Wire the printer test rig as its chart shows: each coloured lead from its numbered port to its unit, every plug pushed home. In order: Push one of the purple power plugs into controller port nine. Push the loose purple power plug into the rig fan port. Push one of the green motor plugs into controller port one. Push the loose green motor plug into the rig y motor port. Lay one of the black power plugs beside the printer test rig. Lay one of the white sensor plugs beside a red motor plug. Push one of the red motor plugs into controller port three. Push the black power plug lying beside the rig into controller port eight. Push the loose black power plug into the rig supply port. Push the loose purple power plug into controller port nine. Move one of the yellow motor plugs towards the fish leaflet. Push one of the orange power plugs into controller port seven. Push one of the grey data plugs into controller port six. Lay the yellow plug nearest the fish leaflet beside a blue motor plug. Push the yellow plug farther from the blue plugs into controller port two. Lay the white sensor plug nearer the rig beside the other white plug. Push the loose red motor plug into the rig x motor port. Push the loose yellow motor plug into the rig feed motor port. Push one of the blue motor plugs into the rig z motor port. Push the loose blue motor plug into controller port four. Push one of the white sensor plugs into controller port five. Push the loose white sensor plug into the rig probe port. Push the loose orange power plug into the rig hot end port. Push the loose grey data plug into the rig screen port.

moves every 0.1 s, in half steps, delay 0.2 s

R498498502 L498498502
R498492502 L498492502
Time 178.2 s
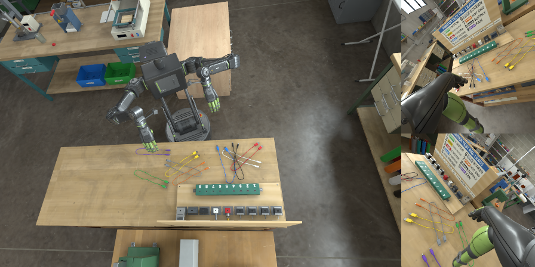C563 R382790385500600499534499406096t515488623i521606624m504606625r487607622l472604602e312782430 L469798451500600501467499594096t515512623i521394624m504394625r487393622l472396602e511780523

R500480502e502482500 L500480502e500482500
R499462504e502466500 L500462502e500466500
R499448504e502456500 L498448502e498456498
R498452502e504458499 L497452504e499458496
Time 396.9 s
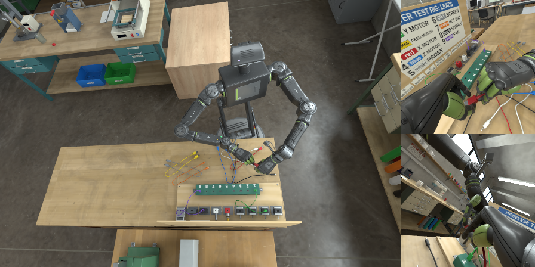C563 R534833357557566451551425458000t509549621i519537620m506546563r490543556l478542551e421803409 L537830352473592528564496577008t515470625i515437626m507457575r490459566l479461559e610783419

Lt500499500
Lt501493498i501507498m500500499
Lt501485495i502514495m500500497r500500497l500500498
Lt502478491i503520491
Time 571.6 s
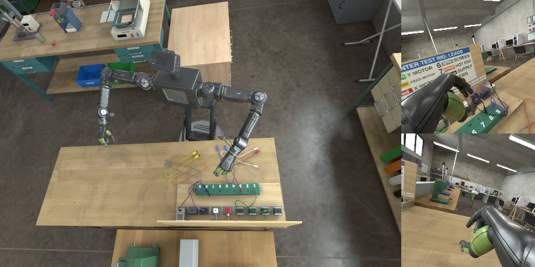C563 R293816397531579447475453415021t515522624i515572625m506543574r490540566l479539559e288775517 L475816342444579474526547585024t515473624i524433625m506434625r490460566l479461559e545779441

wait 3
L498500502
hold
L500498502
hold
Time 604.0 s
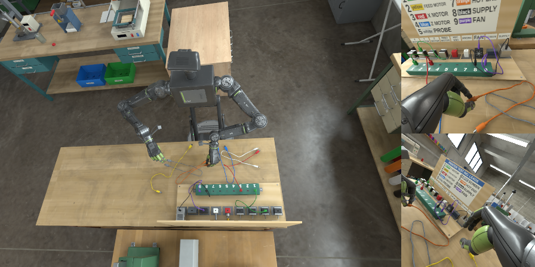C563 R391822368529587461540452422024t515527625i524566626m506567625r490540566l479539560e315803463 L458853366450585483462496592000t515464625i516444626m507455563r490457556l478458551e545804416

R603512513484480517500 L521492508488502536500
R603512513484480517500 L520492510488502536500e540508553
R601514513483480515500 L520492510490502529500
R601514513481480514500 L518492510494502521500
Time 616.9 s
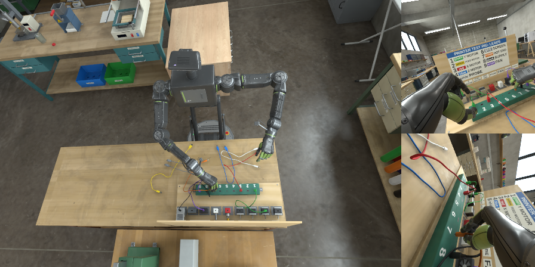C563 R466851322503580440597483483000t509539624i525550625m505549624r490543556l478542550e385809404 L537816361453578459502547588021t515479624i515428625m506457574r490459566l478460559e578779474

R490530498
R488526500
R490516500
R492504498
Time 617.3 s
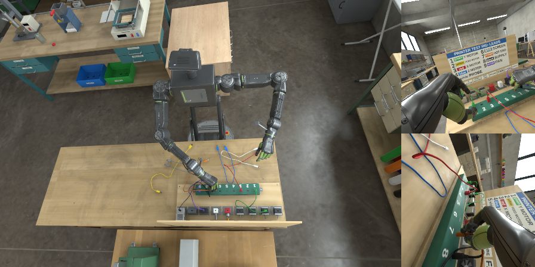C563 R466853322504580439597483483000t508539624i525549625m505549625r490543556l478542550e386810404 L537815361453578459502547588021t515479624i515428625m506457574r490459566l478460559e578779474

R495498497
R496494499
R494494499
hold
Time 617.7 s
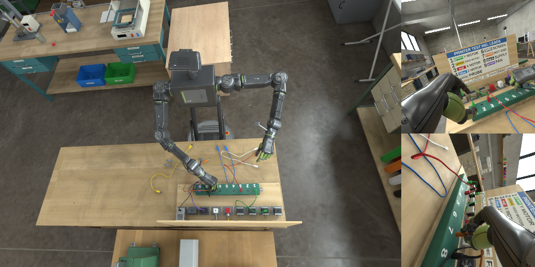C563 R466852322502581441597485483000t509539624i525549625m505549625r490543556l478542550e386809404 L537816360453578459502547588021t515479624i515428625m506457574r490459566l478460559e578779474

hold
hold
R496496501 L474502505502502500500t500494500i500505500
Rt507512496i498497499m501499498r500499502l501499502 L453508509504502501500t500495499i500504499
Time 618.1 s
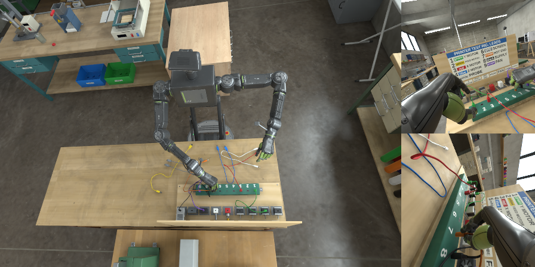C563 R466852322502581441597485483000t509539624i525550625m505549625r490543556l478542550e386809404 L537816361453578459502547588021t515479624i515428625m506457574r490459566l478460559e578779474

R496496501t506499499i499507500m501510500r500499504l501497504 L430514510506504501500t500495500i500504500
Rt506490501i500515501m501516501r500497507l500499505 L416516511507506504500t500496499i500505499m500500499
R499494506t505488501i499513499m500516501r500498507l501498507 L410518512507506504500t500501500i500499500m500499500
R501492513t503488501i499512499r500499505 L409520514507504504500t500495499i500505499m500500499r500500499l501500500
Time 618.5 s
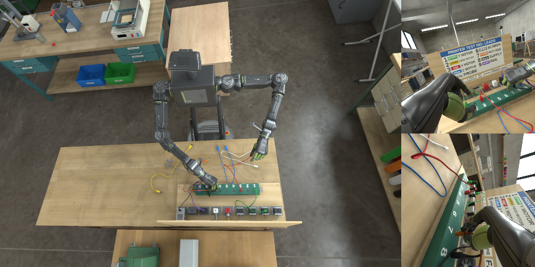C563 R466852322502580441597485483001t511538623i525555627m506554624r490542559l479540553e386809404 L526818362451579463504544590014t515473624i515432625m506457574r490459566l478460559e578779472

R503486523t500495500i499505499m500503500l501499503 L407520515509504504500t500500501i500501500m500500501r500501500
R504476538t500499500i499501500r500500502l500500501 L403520515509506504500t501494499i501507499m500500499r500500499l501500499e493510445
R505458544r500500501 L399522516509506504500t500502501i500498501m500500501r500500501l500501501e488510438
R506430542t500501500i500499500 L397522515507506504500e483520435
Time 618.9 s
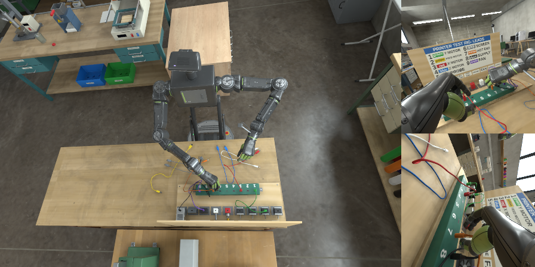C563 R467849326502580440597485483026t515526624i524567625m506567625r490540565l479539559e383809404 L504824365447580471507537593009t515471624i516436625m506457574r490460565l479460559e577782462

R491416535505504497500 L397526515509506504500i499496501l500500501
R462418527512514492500 L399524516509506504500
R430438520519522490500e442478504 L399522514509506504500
R410460522521526486500e428488514 L397522515510506502500
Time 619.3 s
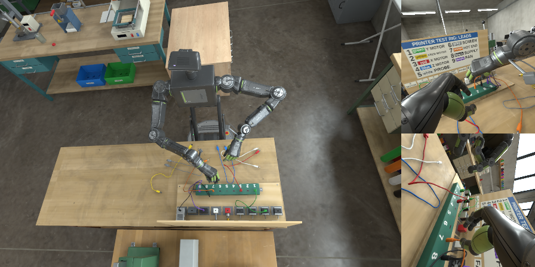C563 R464834333501582443596483478024t515527624i524566625m506567625r490540566l479539559e375805404 L483829368444580479510531594012t515472625i515434626m506457574r490460566l479461560e572787447

R399476524520526484500 L397524515510506502500
R397484525520526484500 L399524516509504504500
R397486525520526484500 L399524514509504504500e441538431
R399486526518524483500 L399524516509506504500e434536433
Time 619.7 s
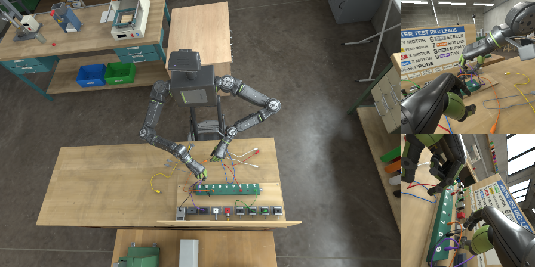C563 R447828338501589454589478460024t515527624i524566625m506567625r490540566l479539559e363804407 L463834371442580487513525596012t515472625i515433626m506457574r490460566l479461560e566794435

R398486528516524481500 L399522516508506502500e426536435
R398486528514526480500 L401524516510506502500e424538443
R397486525514526480500 L401524516509504504500e420538451
R399484526513524478500 L401524516509504504500e415534456
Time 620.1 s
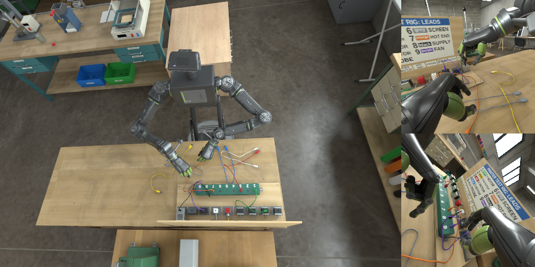C563 R425826343506593464576472441024t515527624i524566625m506567625r490540566l479539559e346805416 L441840374439579495516519597012t515472625i515433626m506457574r490460566l479461560e552802421

R398484528511524478500 L401524514510506502500e412528459
R398486528509524477500 L401524514510506502500e411530467
R398486528509524477500 L401524516509504504500e410528473
R400486528507524477500 L401522516509504504500e408524479
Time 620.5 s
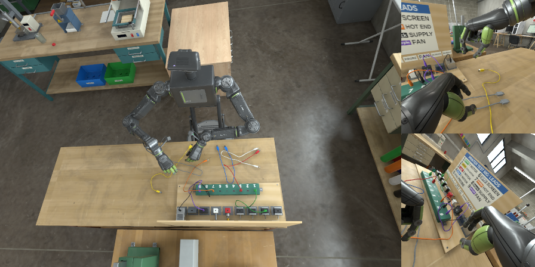C563 R403823349516594471558467426024t515527624i524566625m506567625r490540566l479539559e330804431 L420845377438578504520512597012t515473625i515433626m506457574r490460566l479461560e534809411

R402486529505524477500 L403526515509504504500e409522485
R402484529503524474500 L405530513509504504500
R402484529501524474500 L422536512510504502500
R402486529499524475500 L453542509508504502500
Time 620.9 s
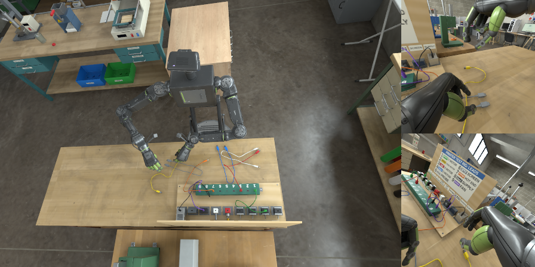C563 R379820355529591470534461415024t515527624i524566625m506567625r490540566l479539559e315796454 L395852381436575513523504597012t515473625i515433626m506457574r490460566l479461560e509816406

R406488528499522477500 L483538503
R415488525498520479500 L500520502502500502500
R421488525496518479500
R432490523495516483500
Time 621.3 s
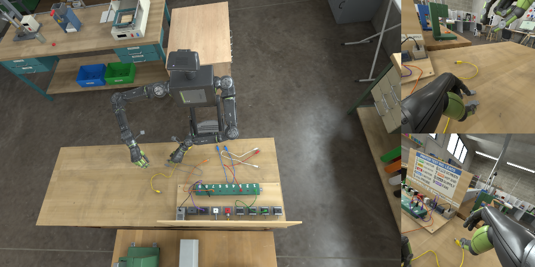C563 R360818360539585465515456411024t515527624i524566625m506567625r490540566l479539559e311786467 L388860382436575517525500597012t515473625i515433626m506457574r490460566l479461560e503820408

R443492517497514487500
R465494511498510491500
hold
hold
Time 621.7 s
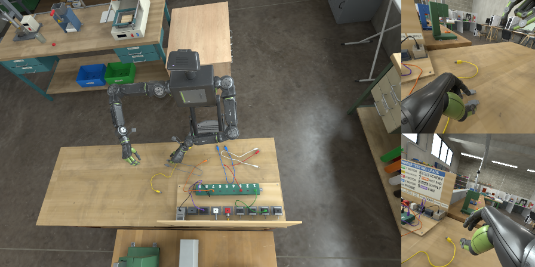C563 R346816364544579457499453412024t515527624i524566625m506567625r490540566l479539559e310775477 L388860382435574517525500597012t515473625i515433626m506457574r490460566l479461560e503820408

R506498501
hold
hold
hold
R508496502 L506498501
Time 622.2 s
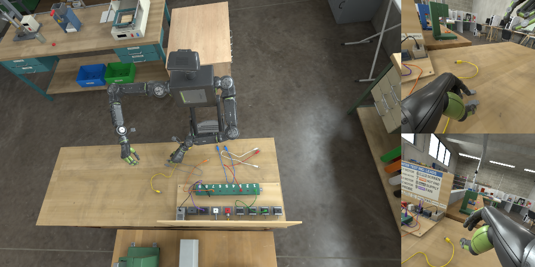C563 R346816364544579457498453412024t515527624i524566625m506567625r490540566l479539559e310774478 L388860382435574517525500597012t515473625i515433626m506457574r490460566l479461560e503820408

R510496502
hold
hold
hold
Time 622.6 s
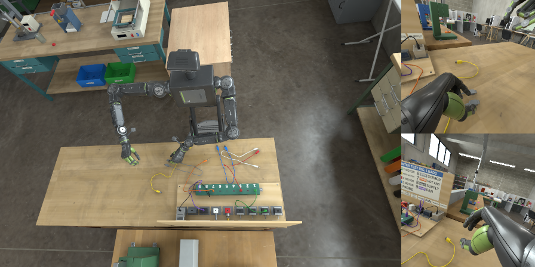C563 R347816364545579457498453412024t515527624i524566625m506567625r490540566l479539559e310774478 L389860382435574517525500597012t515473625i515433626m506457574r490460566l479461560e503820408

L486514497500502500500
L473530492500504500500e465500499
L479536494500506500500
L493530496
L502524500500502500500
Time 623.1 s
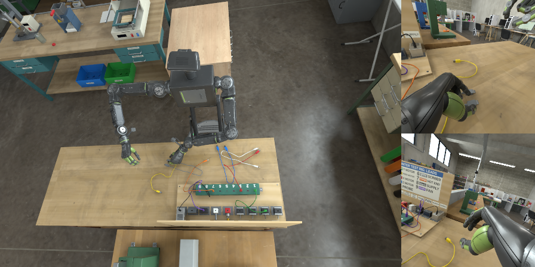C563 R347816364544579457498453412024t515527624i524566625m506567625r490540566l479539559e310774478 L386863381435574518527500596012t515473625i515433626m506457574r490460566l479461560e500820408

L504518503
L504508503
hold
Lt499501500
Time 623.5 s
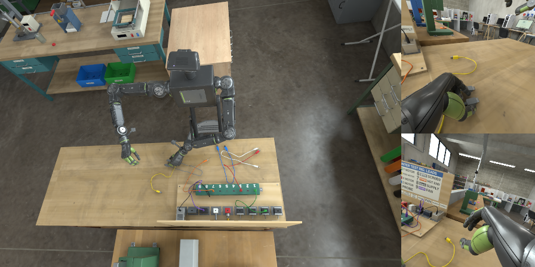C563 R347816364544579457498453412024t515527624i524566625m506567625r490540566l479539559e310774478 L385869381436574520529500596012t516472625i515433626m506457574r490460566l479461560e498822409

hold
Lt499494500i500506500
L502502502t499495500
L502504502t499494500i500506500
Lt499494500i501507500
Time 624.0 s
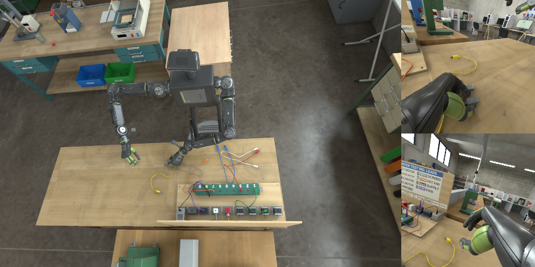C563 R347816364544579457498453412024t515527624i524566625m506567625r490540566l479539559e310774478 L385869381436574520529500596009t516470625i515436626m506457574r490460566l479461560e498822409

Li501507500
Lt499496498i501505498
Lt499490496i501511496m500500498r500500498l500500498
Lt500483494i502517493m500500497r500500497
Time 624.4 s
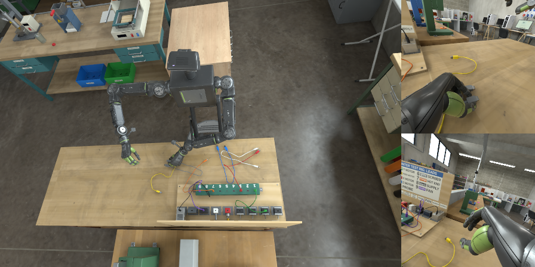C563 R347816364544579457498453412024t515527624i524566625m506567625r490540566l479539559e310774478 L385869381435574519529500596004t517467626i516440627m506457574r490460566l479461560e498822409

Lt500481493i503517493m500500497l501500497
Li503518493m500500497r500500497
Lt500482494m500500497r500500497l501499497
L504498503m500500497r500500497
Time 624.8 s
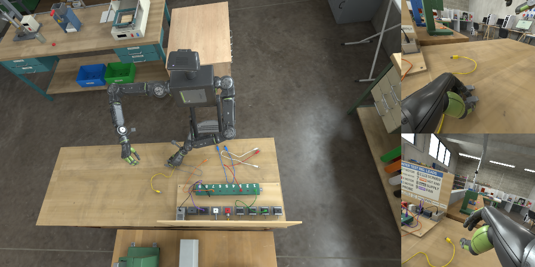C563 R346816364545578457498453412024t515527624i524566625m506567625r490540566l479539559e310774478 L384869381435574519529500596003t516467624i516441626m506457572r490460564l479461558e498822409

L504492501
L502484500m500500497r500500497l500500498
L502472502t501488496i502512496m500500497l500500498
L502464502t501492498i501508498m500500497r500499497l500500498
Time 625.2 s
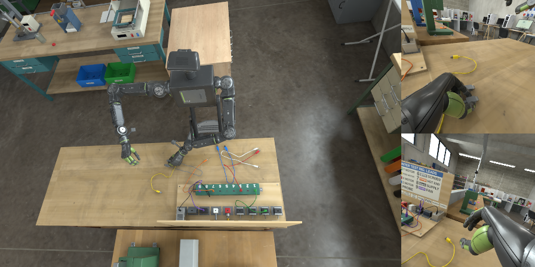C563 R346816364545578457498453412024t515527624i524566625m506567625r490540566l479539559e310774478 L385869381436574520529500596003t516466624i516441626m506456569r491460561l479460555e498822409

L502460502m500500497l500499498
L502472502m500499498r499499499
Lm500499498r499499499
hold
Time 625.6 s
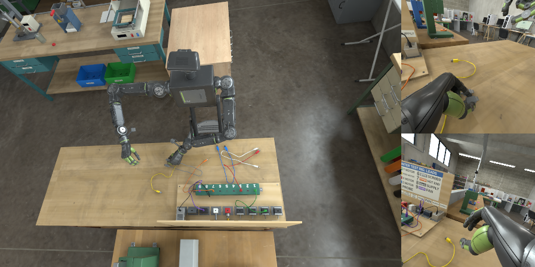C563 R347816364545579457498453412024t515527624i524566625m506567625r490540566l479539559e310774478 L384862381436574519529500596004t516467624i515440626m506456565r491459557l479459552e499819407

hold
L502476500497506493500t502489497i502511496r500499499e493466482
L506452501495512487500l500499500e494438468
L522432503492518480500t501487496i502512496e506418462
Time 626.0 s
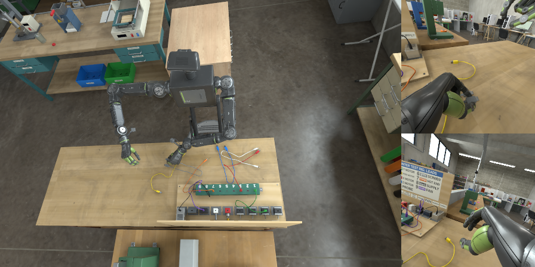C563 R346816364544579457498453412024t515527624i524566625m506567625r490540566l479539559e310774478 L385861381436575520529500596004t516467624i516440626m507455563r490458557l479459551e499819407

L542428503491522476500e522404464
L555424501489524475500t501485495i502514495r500499500e529398469
L561428502487524475500t502483494i503517494
L566438499487524475500t502481494i503519493
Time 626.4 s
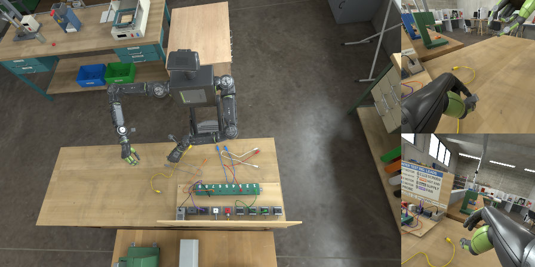C563 R346816364545578457498453412024t515527624i524566625m506567625r490540566l479539559e310774478 L391848381451585522542501591004t516467624i516441626m507455563r490458556l478458551e501803400

L571448492487524475500t502479492i504521491
L577464485485524474500t502477491i504523490
L582476480483524476500e546448503
L584482479482524478500t502481493i500520492m500500499l500500499e549454510
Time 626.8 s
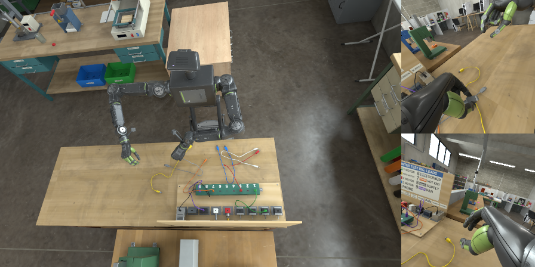C563 R347816364544579457498453412024t515527624i524566625m506567625r490540566l479539559e310774478 L408836379474595518559500581003t516466624i519441626m506455563r490457556l478458551e512782397

L584484479482524478500t504488497i496514495r500500499e549462512
Re500506500 L584486479482524480500t507491498i498512496e550470515
L585488477480524479500i502511496e551472519
L585492475477524481500t502488496e549480520
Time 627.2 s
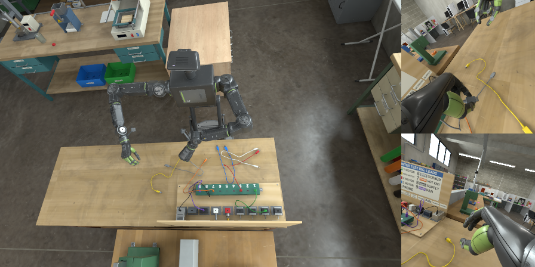C563 R347815364545578457498453412024t515527624i524566625m506567625r490540566l479539559e310774478 L424833374490599510571500571003t516466624i516441626m507455562r490457556l478458551e521775399

L583488474477524483500t499488496e548482522
L582494470477524483500e546486524
L581498466477524483500
L578500461477524485500
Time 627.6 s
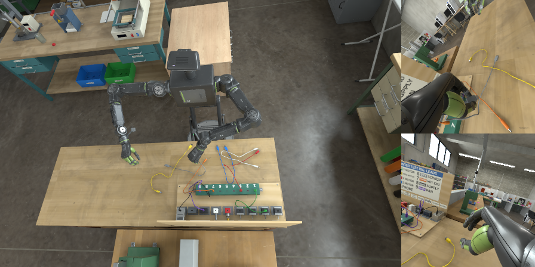C563 R347815364545578457498453412024t515527624i524566625m506567625r490540566l479539559e310774478 L442832367504600494582500557003t518466624i516440626m507455562r490457555l478458550e533770404

L575502454476524487500
L570508447474524488500
L565514442474522488500
L558518437473522490500i502513496e518510512
